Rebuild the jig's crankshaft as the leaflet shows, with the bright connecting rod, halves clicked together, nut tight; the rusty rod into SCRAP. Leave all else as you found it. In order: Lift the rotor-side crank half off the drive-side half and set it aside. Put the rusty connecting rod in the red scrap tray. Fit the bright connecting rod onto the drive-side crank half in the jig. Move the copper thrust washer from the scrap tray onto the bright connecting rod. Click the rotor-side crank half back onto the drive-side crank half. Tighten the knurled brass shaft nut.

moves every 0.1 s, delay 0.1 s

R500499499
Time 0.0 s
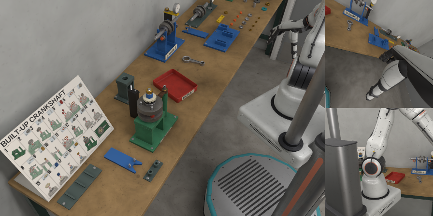C546 R662740583500600499444501583136t521485675i530648677m506649678r482650673l460647646e651602495

hold
Ri501500500m501500500r500485502l500497502
R499500500i503500500m502500500r501441491l502469509
Rm503500500r502416458l509424494
Ri503501500r503428424l511413455
Rr501466433l506444432
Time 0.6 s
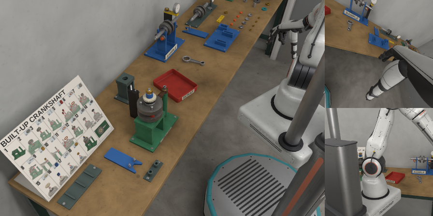C546 R662741583500600499444501583136t521485675i533648677m508649678r484574648l466590651e651602495

Rr501493464l502483451
Rr501500491l501501480
Rr501500497l501502494
Rr501501498 B497502504
Rl500501496 B489507516
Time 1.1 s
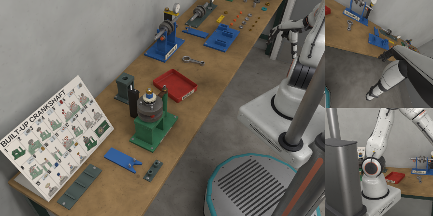C546 R662741583500600499444501583136t521484675i534648677m509649678r486556594l470555587e651602495

B478514531
B468520546
B459524557
B453527566
B450528570
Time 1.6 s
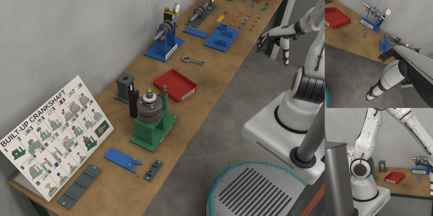C546 R643741566500600499432501573136t521484675i534648677m509649678r486557594l470555585e648602480

B450528571
B453527567
B458524560
B464519551
B474515536
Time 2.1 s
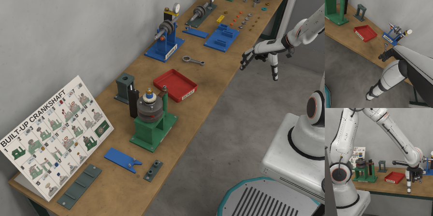C546 R621741534501600499416501554136t521484675i534648677m509649678r486557594l470555585e646602450

B487509520
hold
hold
hold
hold
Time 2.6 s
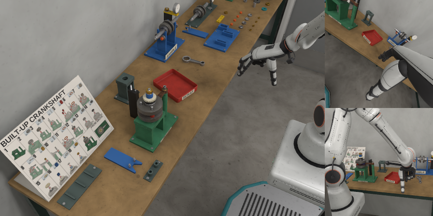C546 R617741526501600499413501550136t521484675i534648677m509649678r486557594l470555585e647601441

hold
hold
hold
R500501499
R500507499e500509505
R501516498e500518505
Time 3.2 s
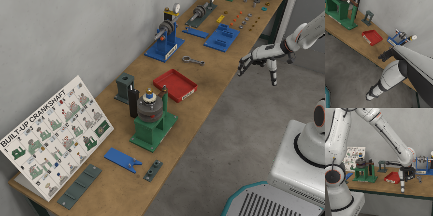C546 R617741526501600499413501550136t521484675i534648677m509649678r486557594l470555585e647601441

R501523498e500523506
R500525499e500524508
R500524499e500524507
R500521499e500523504
R501518498e500522502
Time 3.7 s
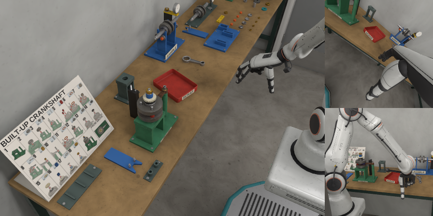C546 R617754526501600499413501550136t521484675i534648677m509649678r486557594l470555585e647612443

R501513498e500520499
hold
R500500499
hold
hold
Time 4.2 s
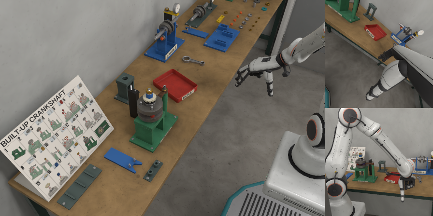C546 R618758526500600499413501550136t521484675i534648677m509649678r486557594l470555585e647619441

hold
R493495495
R485490491
R474482486
R466477482
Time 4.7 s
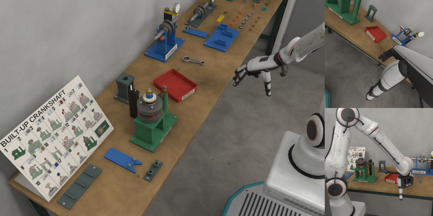C546 R613755524501600499413501550136t521484675i534648677m509649678r486557594l470555585e646618438

R460473480
R459472478
R458471478
R458472479
R457472478
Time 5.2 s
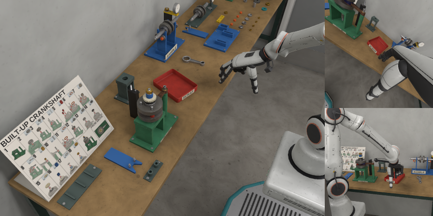C546 R591740514501600500413501550136t521484675i534648677m509649678r486557594l470555585e645615421

R458471478
R459471478
R458471479
R458472478
R458471478
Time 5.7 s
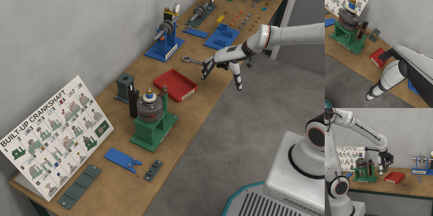C546 R568725503502600500413501550136t521484675i534648677m509649678r486557594l470555585e648614411

R458471478
R458471478
R459472478
R459472478
R458472479
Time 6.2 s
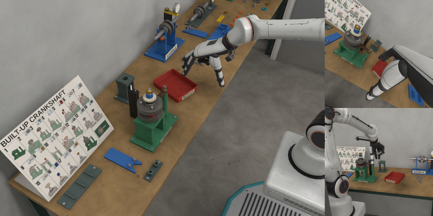C546 R545710493501600500413501550136t521484675i534648677m509649678r486557594l470555585e649615411

R458472478
R458472478
R458472478
R458472478
R458471478
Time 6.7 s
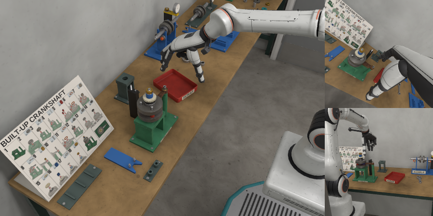C546 R521694482501600500413501550136t521484675i534648677m509649678r486557594l470555585e642615416

R459472478
R459473478
R463479480
R468487483
R477503488
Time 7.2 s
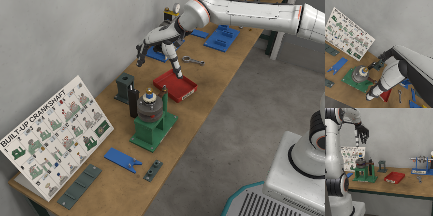C546 R499681472501600500413501550136t521484675i534648677m509649678r486557594l470555585e629616420

R486516492
R494521496500501501500
R499518498
R501518498500500501500
R501517499
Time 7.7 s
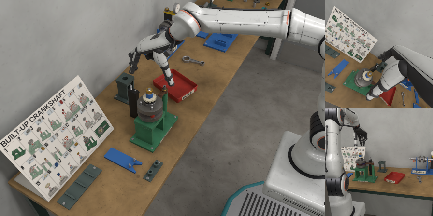C546 R494689469501600500414500550136t521484675i534648677m509649678r486557594l470555585e623618421

R501511499
hold
hold
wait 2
R501500497
hold
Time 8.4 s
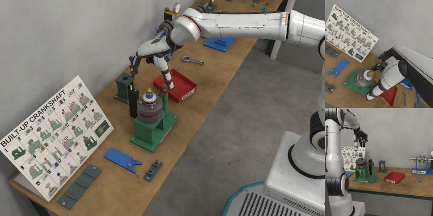C546 R494693469500600500414500550136t521484675i534648677m509649678r486557594l470555585e623618421

hold
hold
R499507498t500505502i500494501m500494500
R498516498t500511502i500489501m500489500
R497528499i500490500m500488500
R496535499t500505500m500495500
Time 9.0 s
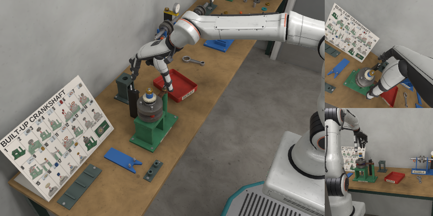C546 R494696469500600500414500550131t522489677i534640680m509643678r486557594l470555585e623618422

R496540499t500503500i500500499m500497500
R496540499t500498500m500499500
R497537499501501501500t500506501i500496501m500495500r500500499l500500499
R499533499t500501500i500499500m500499500r499500500l501500500
R501527499t500504500i500498500m500498500l501500499
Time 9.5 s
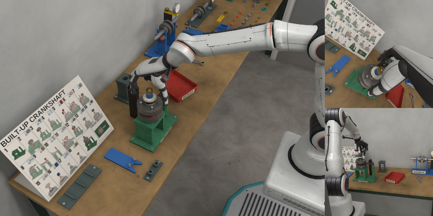C546 R491716470500600500414500551119t522495677i534636678m509636678r486557593l470556585e617620424

R501519499t500512501i500494500m500493500r500501497l501501497
R500510499t500498500i500501500m501500500r500500501l500500501
R500503498t500497499m500503500l500500501
Rt500493498
Rt500498499i500499500m500496500
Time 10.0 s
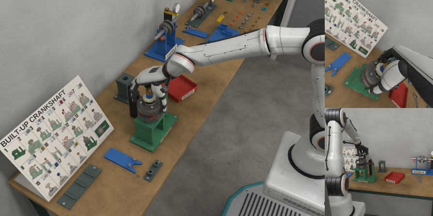C546 R491725470500600500414500551113t522499678i534634679m509633678r486557593l470556584e614621424

Rt500504500i500497500m500495500
Rt500506500m500495500
Ri500497500m500495500
Rt500504500i500497500m500495500
Rt499505500i500497500m500495500
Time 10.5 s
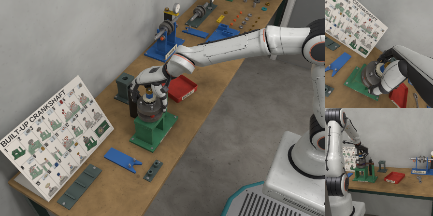C546 R491725470500600500414500551107t522503677i534632678m509629678r486557594l470556585e614621424

Rt499501500i500497500m500499500
Ri500497500
Ri500497500
Ri500497500
Rt500501500i500501500
Rt501517500i499494500m500492499r500500498l501500498
Rt501535499i499486500m500484498r500500496l501500496
Rt502547495i499478499m500478496r500500496
Rr500500496l501501496
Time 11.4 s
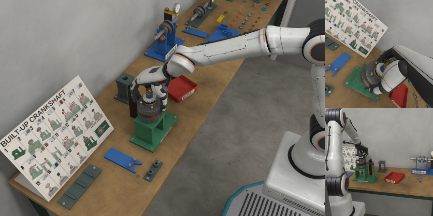C546 R491725469500600500414500551099t522506677i534626678m509626678r486557591l470556582e614621424

Rt502547494i498477499m499476496r500500496l501501496
Rr500501496
Rr500501496l500501497
Rr500501496l500501497
R500498499
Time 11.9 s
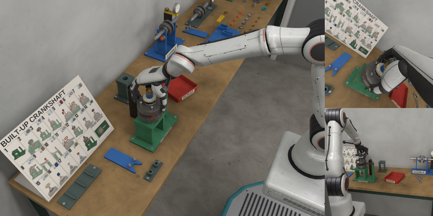C546 R491725469500600500414500551098t521507677i533626678m508626678r486557585l470557577e614621424

R500492499i499477499r500501496l500501497
R500484499
R500476499
R500470499r499502498l500501498
R500478498
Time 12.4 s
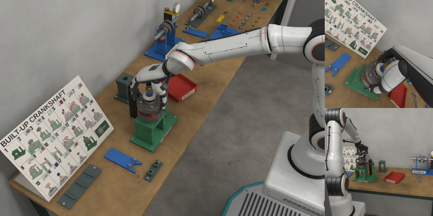C546 R491721470500600500414500551098t522507677i534626678m508626678r486558581l469559573e615621424

R500485498
R500490498
hold
hold
R500488498
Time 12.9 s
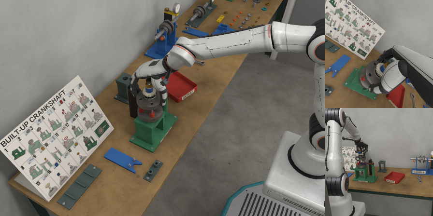C546 R491717470500600501414500551098t522507677i534626678m508626678r486560579l469560572e617620423

R500480498
R500474497
R500474495
R497477487
R493479478
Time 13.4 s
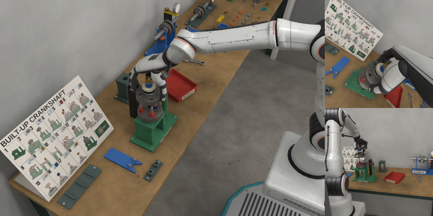C546 R491709468500600501414500551098t521507677i534626678m508626678r486560579l469560572e619619423

R488490465
R484503456
R483512451
R483513450499500500500
R483512449
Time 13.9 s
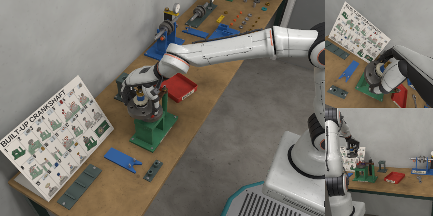C546 R483711448500600501414500551098t521507677i534626678m508626678r486560579l469560572e615620419

R483512450
R483514451
R483516452
R484520454
R485525456
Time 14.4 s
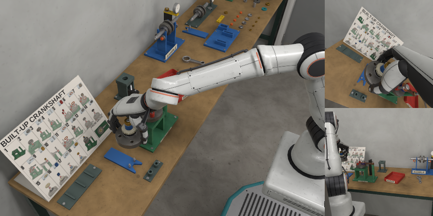C546 R473721422500600500414500551098t521507677i534626678m508626678r486560579l469560572e605625412

R487530461
R488534464
R490539470
R492543475
R494546482
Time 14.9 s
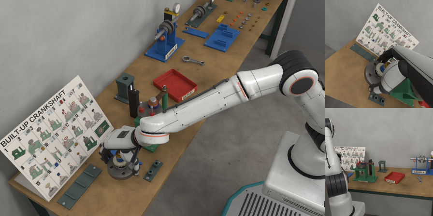C546 R466742403501600500414500551098t521507677i534626678m508626678r486560579l469560572e593633405

R496547487
R498542492
R499535496
R500522499
R501512500
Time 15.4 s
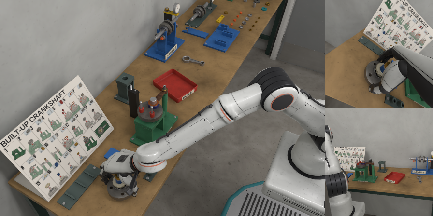C546 R464767398501600500414501551098t521507677i534626678m508626678r486560579l469560572e582644401

R501506500
R501505500
R501501500
R501502499t502536497i499483500m500482498r500501500
Rt500512500i500494500m500494499
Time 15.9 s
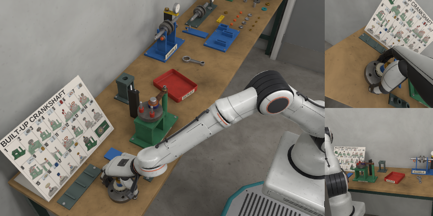C546 R464772398500600499414500551098t521507677i534626678m508626678r486560579l469560572e579647400

Rt500499500i500501500m500501500r500499500
Rt500499500i500501500m500501500r500499500
Rt500499500i500502500m500502500
Rt500499500i500502500m500502500
Rt500495500i500506500m500505500r500500502l500499502
Rt500491500i500510500m500509500r500497504l501496504
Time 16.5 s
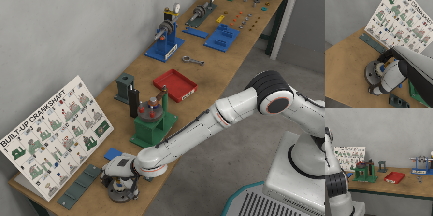C546 R464772398500600499414500551104t521503677i534629678m509629678r486559580l469560572e579647400

Rt500493500i500507500r500498508l500499506
Rm500506500r500499506l502497506
Rm500503500r500500504l501499508
Rr500500503
Rr500500503
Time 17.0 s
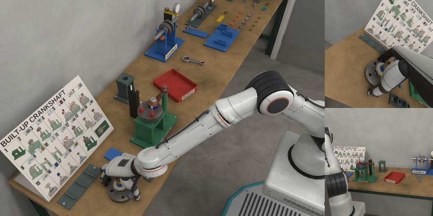C546 R464772398500600500414500551121t521495677i534637678m509638678r486557588l470555581e579647400

Rr500500503l500500502
Rm501501501r500500503
Rr500500503
hold
R501496499l501500500
R501488499
R500476499m500499500
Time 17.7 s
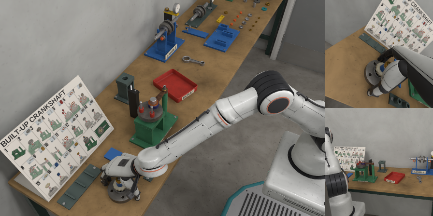C546 R464771398500600500414500551121t521495677i534637678m510639679r486557593l469555584e579647400

R500464499m499499499
R501456499t500505500i500495500m499496499
R501455498t500511500i500490500m500491500
R501463498t500511500i500489500m500488500
R500473498t500511500i500489500m500488500
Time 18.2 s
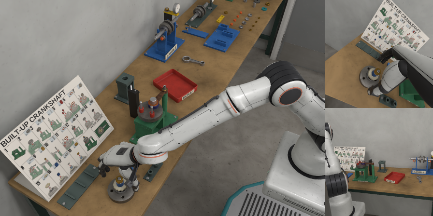C546 R464752398499600500414500551111t521500677i534632678m509634678r486557593l470555584e586639402

R501478500t500511500i500489500m500488500
R502475503t500510500i500489500m500488500
R506471511t500510500i500489500m500488500
R510470523t500509500i500488500m500488500
R515472535t500509500i500488500m500488500
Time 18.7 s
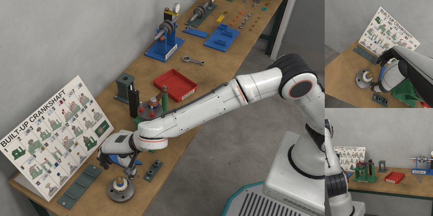C546 R465737401500600500414500551076t521517677i534614678m509614678r486557593l470555584e592634404

R518476541t500509500i500488500m500488500
R519481543500501499500t500510500i500494500m500495500
R518482544t500510500i500495500m500495500
R518482544t501508499i499494499m500495499r500500499l500500499
R519481544t500500499i500498500m500498500r500500501l500500501
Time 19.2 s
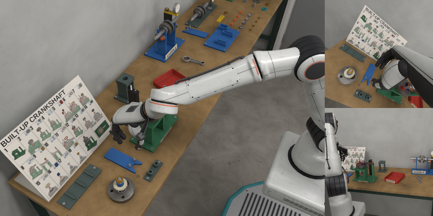C546 R474725423500600499414500551048t521531677i534600678m509601678r486557593l470555584e604625412

R519481543501501500500t500503499i500498499m500498499l501500500
R519481544t499500500i500502500m500501500l500500501
R519481544
R519481543501501499500t500500501
R519481543
